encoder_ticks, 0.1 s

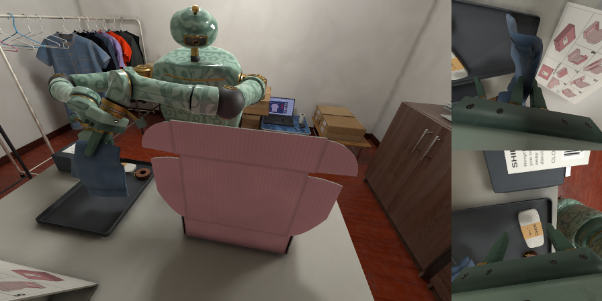R joints 104 59 -84 122 132 -117 5, 463 -256 831, -6 -1 -100, -99 -12 6, 76. L joints 114 -4 -83 82 90 -89 20, 591 -164 941, 52 -33 -79, 84 0 55, 13. Torso joints 157. Base. Camera 991 282 1266, -83 -14 -54, -19 98 4
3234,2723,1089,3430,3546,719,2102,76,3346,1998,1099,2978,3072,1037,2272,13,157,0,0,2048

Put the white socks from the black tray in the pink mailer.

3227,2722,1093,3509,3502,750,2149,76,3396,2041,1137,3001,3161,989,2264,0,157,0,0,2048
